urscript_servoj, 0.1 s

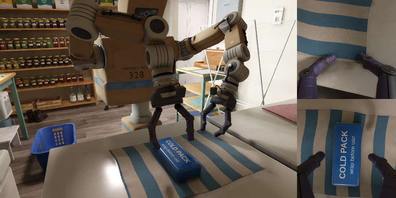R joints 121 10 -116 86 -68 7 -98, 525 -158 68, 37 -5 -93, -12 -99 0, 88, tips 0 -52 146, 0 52 147. L joints 121 13 -141 91 -8 25 -171, 465 48 16, 5 -55 -84, -99 -10 0, 41, tips 0 29 146, 0 -29 146. Torso joints 403. Base. Camera 889 -436 332, -83 46 -30, 49 87 -3
servoj([2.1108, 0.1820, -2.0222, 1.5001, -1.1893, 0.1154, -1.7140]) # right
rq_move(78) # right
set_thumb([0.000, -0.052, 0.146]) # right
set_index([0.000, 0.052, 0.147]) # right
servoj([2.1032, 0.2243, -2.4659, 1.5900, -0.1370, 0.4449, -2.9856]) # left
rq_move(172) # left
set_thumb([0.000, 0.029, 0.146]) # left
set_index([0.000, -0.029, 0.146]) # left
set_torso([0.403])
set_base([0.000, 0.000, 0.0000])

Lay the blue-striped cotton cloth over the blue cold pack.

servoj([2.1094, 0.2150, -2.0085, 1.5250, -1.0710, 0.0634, -1.8639]) # right
rq_move(122) # right
set_thumb([0.000, -0.040, 0.146]) # right
set_index([0.000, 0.041, 0.147]) # right
servoj([2.0992, 0.2225, -2.4669, 1.5893, -0.1382, 0.4441, -2.9850]) # left
set_thumb([0.000, 0.029, 0.147]) # left
set_index([0.000, -0.029, 0.147]) # left
set_base([0.000, 0.000, 0.0002])
